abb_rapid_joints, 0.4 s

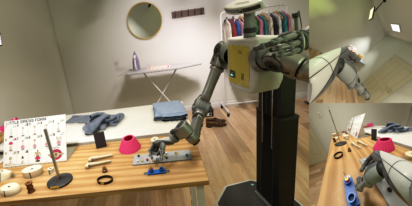R joints 28 3 -57 74 -29 -73 137, 656 51 794, 53 39 -75, 62 -79 2, 8, tips 17 33 122, 18 69 124, 7 47 80, -11 44 71. L joints -35 56 92 140 -114 68 -69, 329 530 1380, 97 -19 -11, -20 -98 -9, 104, tips 9 10 133, 25 -112 135, 6 -113 135, -11 -113 131. Torso joints 784. Base. Camera 800 1211 1481, -15 -94 -30, -97 20 -13
T_ROB_R: MoveAbsJ [27.6,3.0,-57.5,74.3,-28.8,-72.8,137.4], vmax, fine, tool0;
T_ROB_R: g_MoveTo 8.5;
T_ROB_R: Set_thumb [16.8,33.1,122.2];
T_ROB_R: Set_index [18.1,68.6,123.9];
T_ROB_R: Set_middle [7.0,47.0,79.8];
T_ROB_R: Set_ring [-10.7,43.6,71.3];
T_ROB_L: MoveAbsJ [-35.1,56.1,91.7,139.9,-114.0,67.6,-69.4], vmax, fine, tool0;
T_ROB_L: g_MoveTo 103.7;
T_ROB_L: Set_thumb [8.8,9.9,133.1];
T_ROB_L: Set_index [24.9,-112.5,134.8];
T_ROB_L: Set_middle [6.5,-112.6,135.3];
T_ROB_L: Set_ring [-11.4,-113.3,131.3];
Set_torso [783.6];
Set_base [0.0,0.0,0.0];

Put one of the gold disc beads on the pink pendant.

T_ROB_R: MoveAbsJ [27.0,5.0,-54.1,80.1,-22.5,-84.2,125.5], vmax, fine, tool0;
T_ROB_R: g_MoveTo 8.1;
T_ROB_R: Set_thumb [16.7,33.4,122.2];
T_ROB_R: Set_index [18.0,68.3,124.1];
T_ROB_R: Set_middle [7.0,47.2,80.2];
T_ROB_R: Set_ring [-10.7,42.9,71.4];
T_ROB_L: MoveAbsJ [-35.1,56.0,91.6,139.9,-114.1,67.6,-69.4], vmax, fine, tool0;
Set_base [0.0,0.1,0.0];
